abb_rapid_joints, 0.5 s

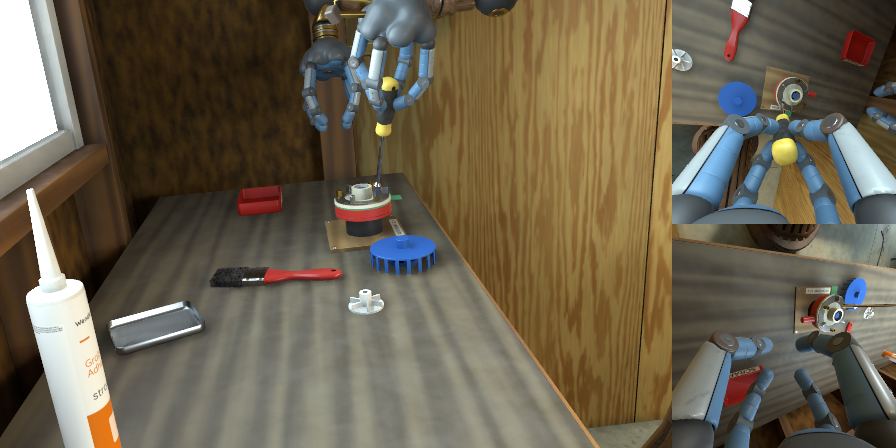R joints 79 68 -83 87 92 -90 -33, 632 -530 1142, 5 42 -90, 77 56 31, 53, tips 0 -36 178, 37 0 179, 0 36 179, -36 0 179. L joints 9 95 -101 103 85 -61 -123, 587 -222 1223, 11 -30 -95, 76 -59 27, 25, tips 0 22 177, 23 0 177, 0 -22 177, -23 0 177. Torso joints 565. Base. Camera 863 868 1383, -14 -94 -32, -98 18 -9
T_ROB_R: MoveAbsJ [79.3,67.9,-82.9,86.8,91.9,-89.7,-33.0], vmax, fine, tool0;
T_ROB_R: g_MoveTo 53.1;
T_ROB_R: Set_thumb [0.0,-36.3,178.3];
T_ROB_R: Set_index [36.5,-0.4,178.8];
T_ROB_R: Set_middle [0.1,36.4,178.6];
T_ROB_R: Set_ring [-36.3,-0.4,179.0];
T_ROB_L: MoveAbsJ [9.2,95.4,-101.1,102.6,84.5,-61.0,-123.3], vmax, fine, tool0;
T_ROB_L: g_MoveTo 25.3;
T_ROB_L: Set_thumb [0.0,22.5,177.0];
T_ROB_L: Set_index [23.2,0.5,177.4];
T_ROB_L: Set_middle [0.4,-22.4,176.7];
T_ROB_L: Set_ring [-23.4,-0.1,177.4];
Set_torso [564.9];
Set_base [0.0,0.0,0.0];

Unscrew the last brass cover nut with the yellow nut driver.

T_ROB_R: g_MoveTo 53.3;
T_ROB_R: Set_thumb [0.0,-35.9,178.2];
T_ROB_R: Set_index [36.5,-0.3,178.9];
T_ROB_R: Set_middle [0.2,36.3,178.7];
T_ROB_R: Set_ring [-36.0,-0.4,178.6];
T_ROB_L: MoveAbsJ [7.6,96.1,-101.5,100.5,86.4,-61.7,-143.3], vmax, fine, tool0;
T_ROB_L: g_MoveTo 10.7;
T_ROB_L: Set_thumb [0.0,6.6,168.1];
T_ROB_L: Set_index [-6.6,2.4,158.6];
T_ROB_L: Set_middle [-0.7,2.1,161.9];
T_ROB_L: Set_ring [6.6,-2.2,158.4];
Set_base [-0.1,0.0,0.0];
